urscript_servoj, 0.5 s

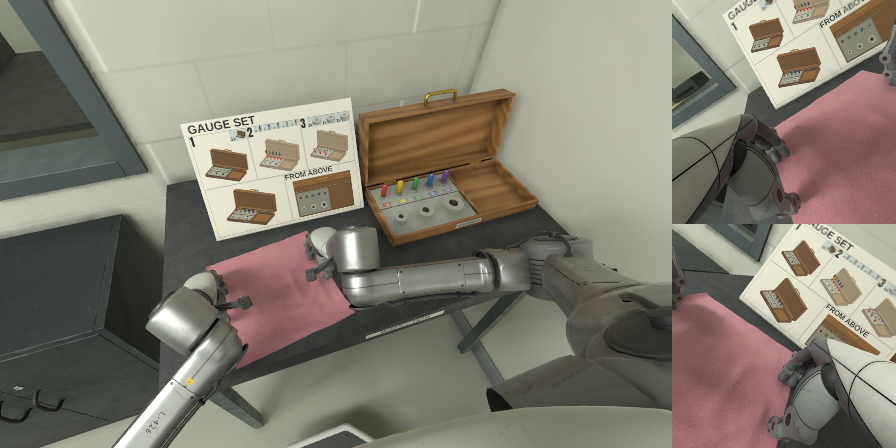R joints 31 44 -69 121 6 -73 78, 526 -109 25, 2 7 -100, 99 15 3, 50, tips 13 18 134, 25 83 136, 6 84 135, -11 85 131. L joints 9 23 -47 123 -10 -89 62, 491 121 25, 3 -7 -100, -99 -13 -2, 50, tips 13 -18 134, 25 -84 135, 6 -84 135, -12 -85 132. Torso joints 836. Base. Head -18 50. Camera 128 -24 670, 61 -20 -77, -31 -95 0
servoj([0.5417, 0.7607, -1.2085, 2.1158, 0.1115, -1.2664, 1.3529]) # right
rq_move(133) # right
set_thumb([0.013, 0.018, 0.134]) # right
set_index([0.025, 0.083, 0.136]) # right
set_middle([0.006, 0.084, 0.135]) # right
set_ring([-0.011, 0.085, 0.131]) # right
servoj([0.1544, 0.3995, -0.8247, 2.1392, -0.1755, -1.5456, 1.0842]) # left
rq_move(131) # left
set_thumb([0.013, -0.018, 0.134]) # left
set_index([0.025, -0.084, 0.135]) # left
set_middle([0.006, -0.084, 0.135]) # left
set_ring([-0.012, -0.085, 0.132]) # left
set_torso([0.836])
set_base([0.000, 0.000, 0.0000])
set_head([-0.3131, 0.8743])

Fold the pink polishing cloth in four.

servoj([0.5270, 0.7457, -1.2135, 2.0800, 0.0948, -1.2415, 1.3527]) # right
rq_move(138) # right
set_thumb([0.014, 0.020, 0.134]) # right
set_index([0.025, 0.080, 0.136]) # right
set_middle([0.006, 0.082, 0.135]) # right
set_ring([-0.011, 0.082, 0.131]) # right
servoj([0.1440, 0.3932, -0.8306, 2.1028, -0.1914, -1.5121, 1.0954]) # left
rq_move(139) # left
set_thumb([0.014, -0.020, 0.134]) # left
set_index([0.025, -0.081, 0.135]) # left
set_middle([0.006, -0.080, 0.136]) # left
set_ring([-0.012, -0.082, 0.132]) # left
